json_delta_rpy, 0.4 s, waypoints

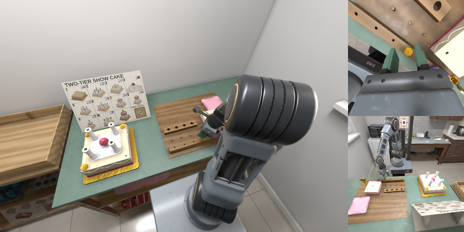R 344 -129 107, 24 25 -94, 71 -71 -1, 40. Base. Camera 14 141 683, 63 -21 -75, -32 -95 0

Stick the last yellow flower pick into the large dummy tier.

{"arm": {"position": {"x": -1.2, "y": -4.5, "z": -8.8}, "rotation": {"roll": -0.2, "pitch": 0.0, "yaw": -1.1}}}
